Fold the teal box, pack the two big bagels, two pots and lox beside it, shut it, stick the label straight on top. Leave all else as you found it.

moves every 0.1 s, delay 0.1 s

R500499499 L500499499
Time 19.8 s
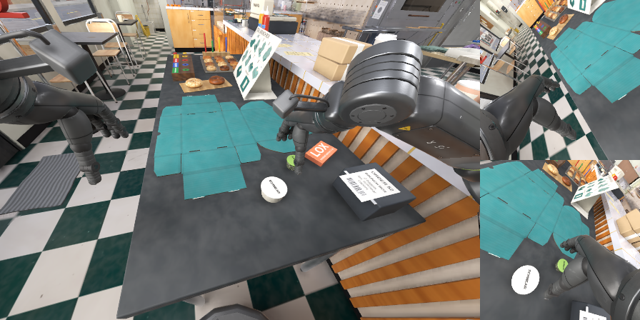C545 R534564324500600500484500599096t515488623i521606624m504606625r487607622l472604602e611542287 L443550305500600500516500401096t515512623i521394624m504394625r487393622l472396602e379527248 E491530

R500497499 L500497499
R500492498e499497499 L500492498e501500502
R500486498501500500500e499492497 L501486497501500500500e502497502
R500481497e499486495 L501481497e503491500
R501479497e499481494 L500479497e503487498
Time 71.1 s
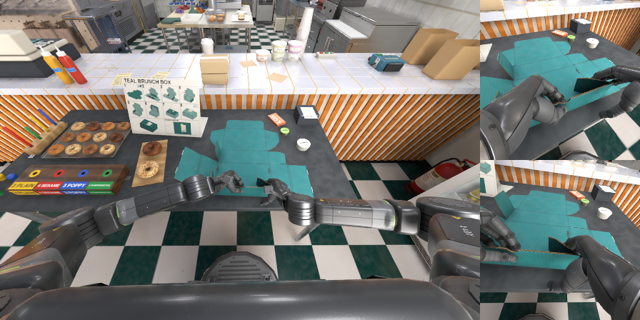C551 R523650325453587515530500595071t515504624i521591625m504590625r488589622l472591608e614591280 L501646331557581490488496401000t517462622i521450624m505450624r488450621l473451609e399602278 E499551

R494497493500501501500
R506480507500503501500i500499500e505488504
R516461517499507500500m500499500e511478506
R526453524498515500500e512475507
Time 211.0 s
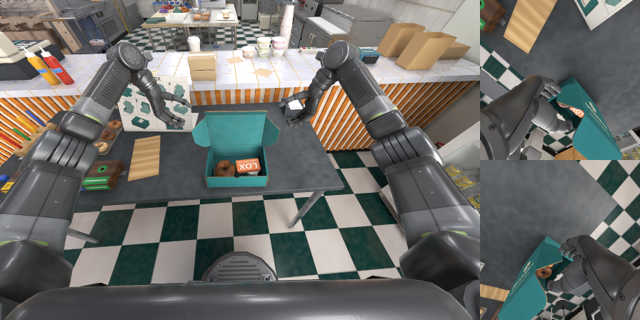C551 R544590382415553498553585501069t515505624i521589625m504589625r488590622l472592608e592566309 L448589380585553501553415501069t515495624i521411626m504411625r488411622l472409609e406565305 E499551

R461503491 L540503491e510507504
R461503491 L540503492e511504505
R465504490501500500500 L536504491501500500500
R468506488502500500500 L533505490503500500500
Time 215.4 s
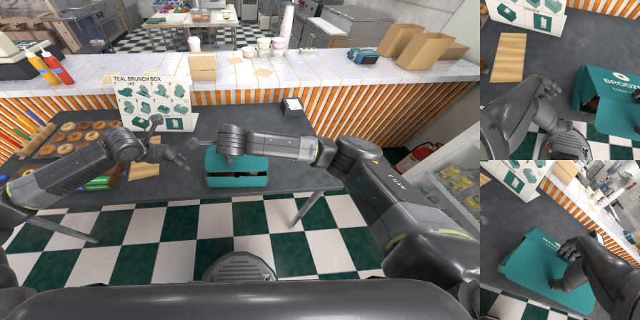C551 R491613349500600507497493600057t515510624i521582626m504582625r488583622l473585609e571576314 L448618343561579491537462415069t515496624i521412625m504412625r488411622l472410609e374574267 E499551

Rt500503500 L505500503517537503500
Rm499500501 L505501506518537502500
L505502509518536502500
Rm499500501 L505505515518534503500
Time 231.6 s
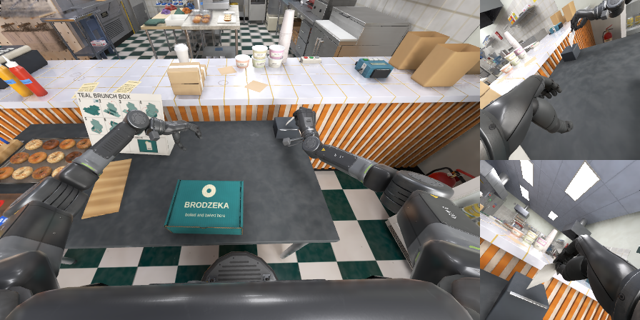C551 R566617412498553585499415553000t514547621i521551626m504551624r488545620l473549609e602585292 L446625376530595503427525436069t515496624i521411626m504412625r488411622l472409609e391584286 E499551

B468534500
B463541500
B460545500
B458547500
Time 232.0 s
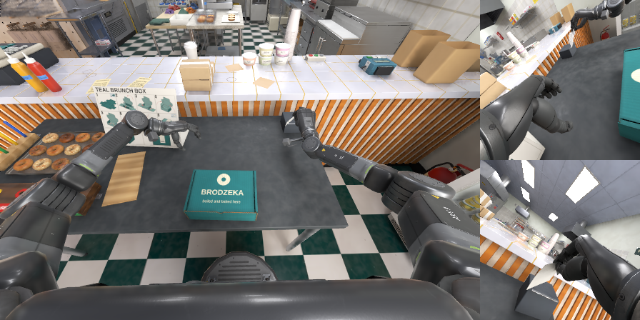C551 R567616413498553585499415552000t514547621i521551626m504551624r488545620l473549609e604585294 L446624377531595504427526436069t515496624i521411626m504412625r488411622l472409609e392584287 E499551

R500500501 B458546500
Rt505517492i497478489 B461543500
B466538500
B472532500
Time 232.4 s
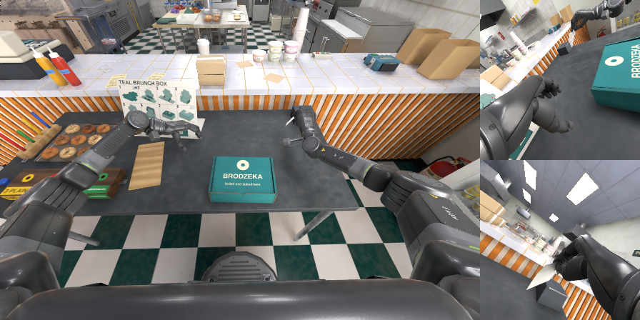C551 R567616413498553585498415553000t514547622i522551626m504551624r488545620l473549609e607586297 L447625378531595504428526436069t515496624i521411626m504412625r488411622l472409609e396585290 E499551

B479523500
B488513500
hold
hold
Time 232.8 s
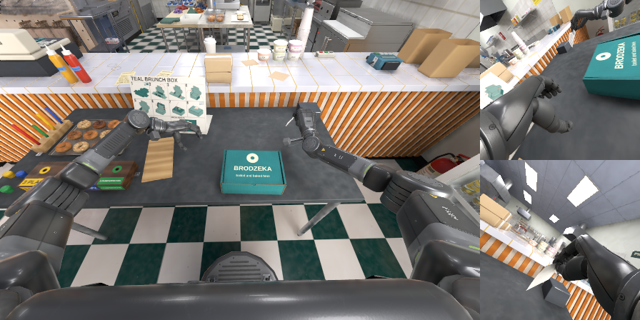C551 R568615414498552585498415552000t514547622i522550626m504551624r488545620l473549609e605586295 L448624378531595504428526436069t515496624i521411626m504412625r488411622l472409609e395585289 E499551

Rt506517492m501495497
hold
hold
R498496496500500500500
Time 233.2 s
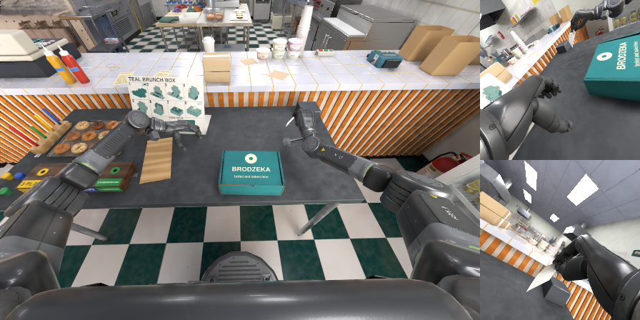C551 R566617413498553585499415553000t514546622i522550626m504551624r488545620l473549609e603586293 L447625377530595503427525436069t515496624i521411626m504412625r488411622l472409609e393585287 E499551

hold
Rt506516493i496478489
hold
hold
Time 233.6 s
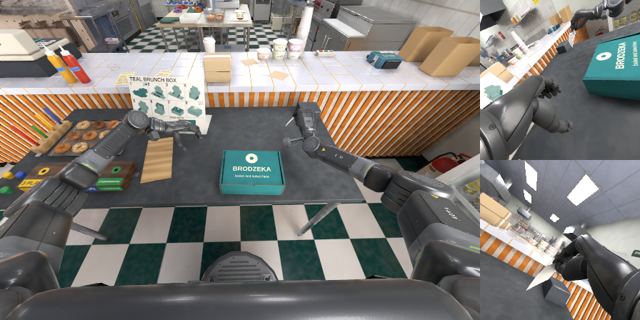C551 R567616413498553585499415553000t514546622i522550626m504551624r488545620l473549609e604585294 L447625377531595503427526436069t515496624i521411626m504412625r488411622l472409609e393585288 E499551

hold
R482496478 L508495491502503502500t500495500i500504500m500505500r500505500l500505500
R465494458500501500500 L516492483503505505500t500490500i500510500m500511500r500510500l500510500
R455493445t507519491i496477488r500499500e511506486 L522490478503506506500t500488500i500511500m500512500r500512500l500510500
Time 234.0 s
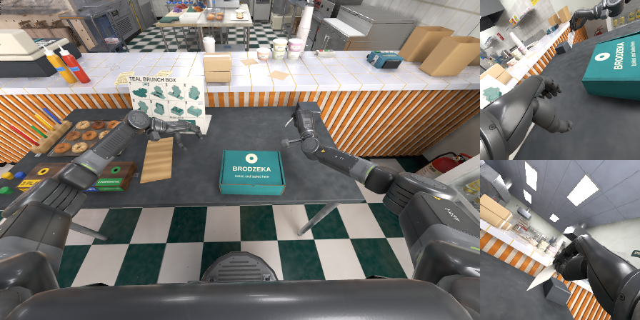C551 R560615405498553585499415553000t514546622i522550626m504551624r488545620l473549609e607587290 L450624374528596504425525439060t515491625i521416626m504417625r488416622l473415610e392584286 E499551

R456492446500501500500t508523488i496475486m501493496r500499499e506506490 L521490478503506506500t500489500i500511500m500512500r500512500l500507499
R455493446500501500500t508526486i496473485m501492496r500498499e500509493 L521490479503507506500t500490500i500512500m500512500r500512500l499508499
R454494447t509527484i496472483e495512495 L522491480503507506500t500490500i500513500m500511500r500511500l500511500
R455494447500501500500m500492495e490515497 L521491480503507506500t500490500i500506500m500506500r500506500l500510500
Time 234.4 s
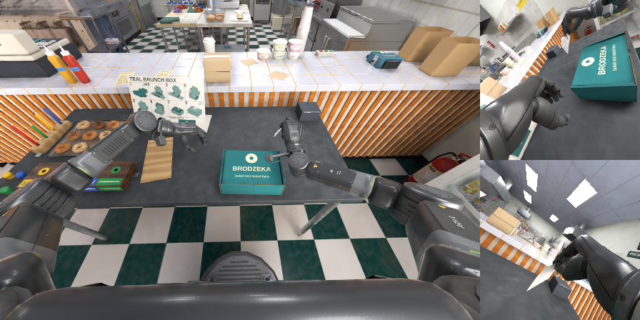C551 R543613384499553585500415553000t514546622i522550625m505551624r488543619l473549609e608590288 L458620367520598506418520447032t515478625i521431626m504432626r488431622l472427609e390582286 E499551

R454493446500501500500t509527485e485518499 L520491481503506505500t500501500m500501500r500504500
R454493446e480521501 L513493487503504503500t500490497i500507498m500504498
R454493447500501499500e475523502 Lt500498500i500503500m500502500
R454493446500501499500e469525502 Lt500493498i500503499m500502499
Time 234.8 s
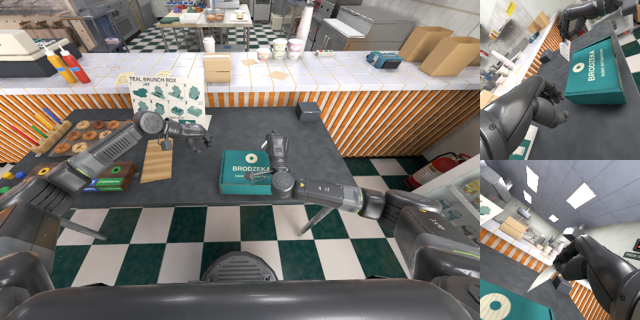C551 R525610363501553585501415553000t514547622i522550625m504551624r488543619l473549609e601597287 L463618362515598509414518453018t515470623i521438625m504436625r488435622l473433609e389581286 E499551

R458493450500501500500e467524501 L500499499t501484496i500507498m500504499
R473495467e476516500 Lt500501500i501500500m499500500
R489497486e489507500 Lt501494499i500503500m500502500
Re498501500 Lt499509503i500495502m500497501
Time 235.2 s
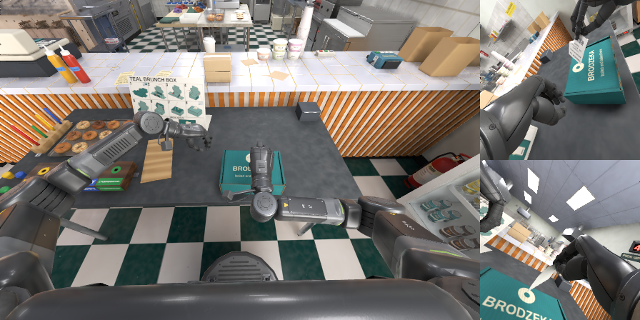C551 R513608349502553585501415553000t514547622i522550625m504551624r488543619l473549609e592604288 L464618362516598509414518453011t516465623i521439625m504438625r488435622l473433609e389581286 E499551

hold
hold
hold
hold
Rt511526486i497471483 L501498500
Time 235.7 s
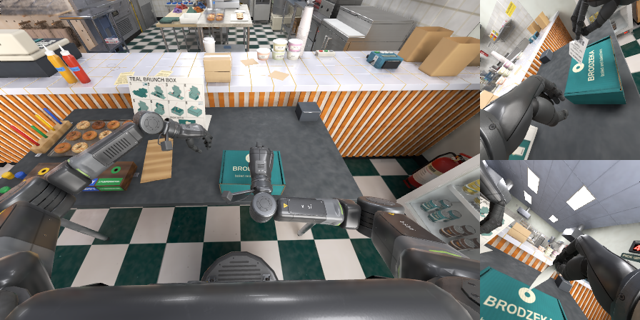C551 R513608349502553585501415553000t514547622i522550625m504551624r488543619l473549609e592604287 L464618362516598509414518453019t515470624i521436626m504436625r488435622l473433609e389581286 E499551

hold
hold
hold
Rt511523488i497473485
Rt510518492i497476488m501494497
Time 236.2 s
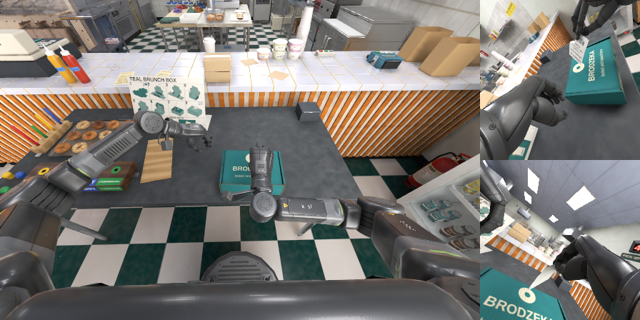C551 R513608349502553585501415553000t514547622i521550625m504551624r488543619l473549609e592604287 L464618362516598509414518453019t515470624i521436626m504436625r488435622l473433609e389581286 E499551

Rt510514494i498478489m501495498r500501501
Rt509512495i497480490m501496498
Rt508511495i498482491m501497498r500501501
Rt508510496i498483492
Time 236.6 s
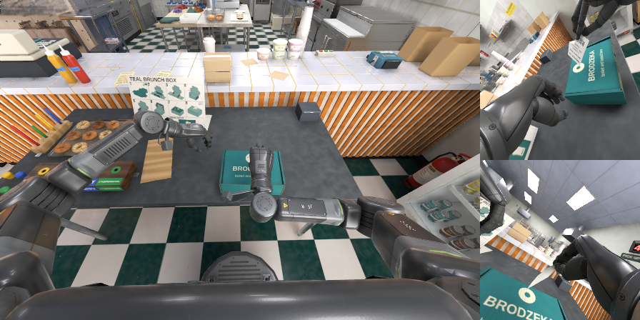C551 R513608349502553585501415553000t514545622i522550626m504551624r488544620l473549609e592604287 L464618362516598509414518453019t515470624i521436626m504436625r488435622l473433609e389581286 E499551

Rt507509497i498484493m500497498r500501500
Ri498485493
Rt507508497i499485493
Rt505505498i497487494m500500499
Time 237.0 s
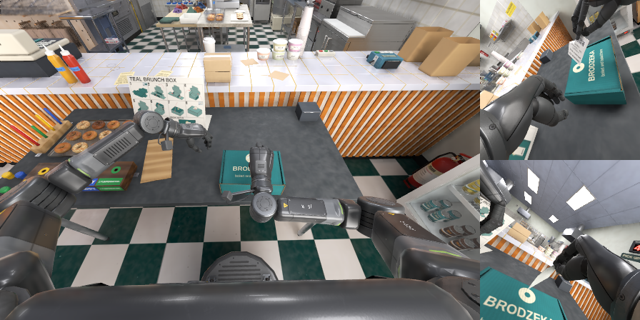C551 R513608349502553585501415553000t515545623i524549625m504551624r488545620l473549609e592604287 L464618362516598509414518453019t515470624i521436626m504436625r488435622l473433609e389581286 E499551

Rt503502499i495492497r500502501
Ri499493498m500502501
Rt503503499i502496498r499505501l500503500
hold
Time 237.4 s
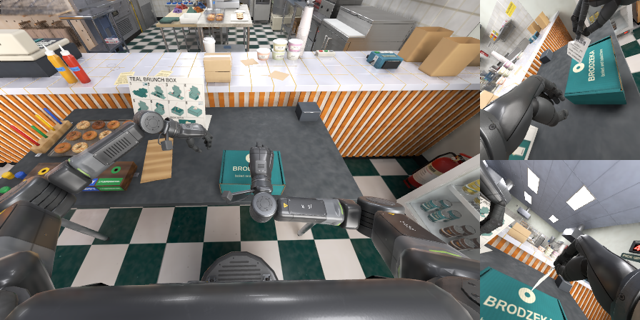C551 R513608349502553585501415553000t512543623i520549625m504552624r488546621l473549609e592604287 L464618362516598509414518453019t515470624i521436626m504436625r488435622l473433609e389581286 E499551

Rt503504499i500498499
Ri499498499r500499500
Ri499497499m500499500r500499500l499497500
hold
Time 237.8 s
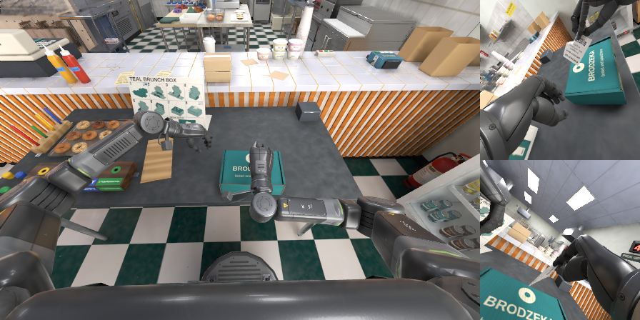C551 R513608349502553585501415553000t512542623i521548625m504553625r487549621l473552609e592604287 L464618362516598509414518453019t515470624i521436626m504436625r488435622l473433609e389581286 E499551

Rl500497500
Rt504503500i500497499
R501499499500501501500 L501499499500501501500
R500502498502505507500 L505499499499503501500
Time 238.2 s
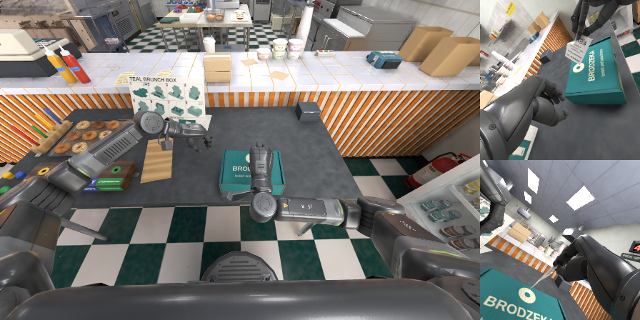C551 R513608349502553585501415553000t512542623i521548625m504554625r487549621l473549609e592604287 L464618362516598509414518453019t515470624i521436626m504436625r488435622l473433609e389581286 E499551

R500505498503510513500 L509500499499506502500
R500507498503512516500 L512500500499507502500
R500506498503513517500e476516494 L512500500500508503500
R500506498504513517500e475517491 L511500500500508503500
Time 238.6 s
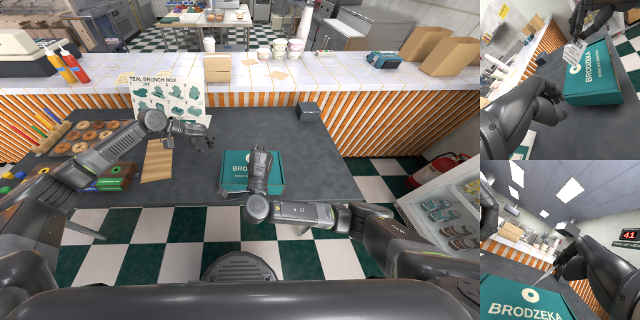C551 R513611349503551586522416549000t512543623i521549625m504554625r487549621l473549609e584611285 L467618362514599506410515460019t515470624i521436626m504436625r488435622l473433609e393581290 E499551

R500506498504513517500e473522482 L512500499500508503500
R500507498504512517500e470526474 L512500500499508502500
R500507497504512517500e470522476 L513499500499508502500
R500507498503513516500 L512500500499507502500
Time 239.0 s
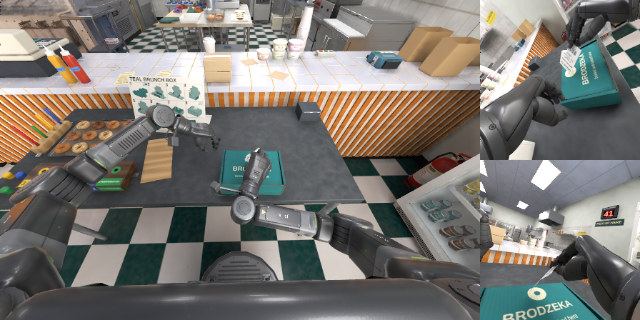C551 R513613349507548588550422538000t512542623i521549625m504554625r487549621l473549609e573620276 L471619362511599504405512470019t515470624i521436626m504436625r488435622l473433609e398581294 E499551

R500506499503513516500 L512500500500507503500
R500506499504512517500 L512500500500508503500
R500506498504512517500e472509488 L511500500499508503500
R501506498503512517500e470509483 L512501499499508502500
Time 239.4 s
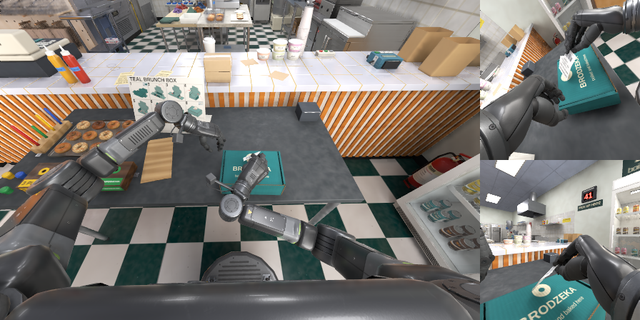C551 R513617349511546588572435524000t512542623i521549625m504554625r487549621l473549609e562623273 L476619363508600502402508480019t515470624i521436626m504436625r488435622l473433609e404580299 E499551

R501506497503513517500t504504499m500498499 L512500499500507502500
R500506498504513517500e475501495 L512500499500507502500
R500506498504512515500e480499502 L511500500500507502500
R500503499502507510500 L507500500499505502500
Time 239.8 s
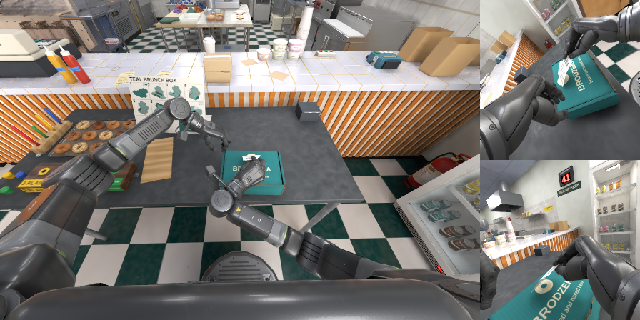C551 R513619348516545588588453508000t512543623i521549625m504553625r487549621l473549609e551625270 L480620363505600501401505490019t515470624i521436626m504436625r488435622l473433609e409580302 E499551

hold
R501499499
R501499499500500500500
R501499499
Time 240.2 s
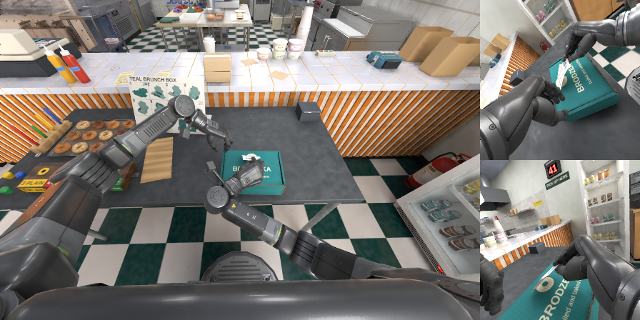C551 R513620348517545588591459503000t512543623i521549625m503553625r487549621l473549609e550624269 L481620363504600500400504494019t515470624i521436626m504436625r488435622l473433609e410579303 E499551

R502501498501500500500
R503505497503498500500e504503492
R503509495505497500500e505505486 L502499499
R503511492506497500500e505506484
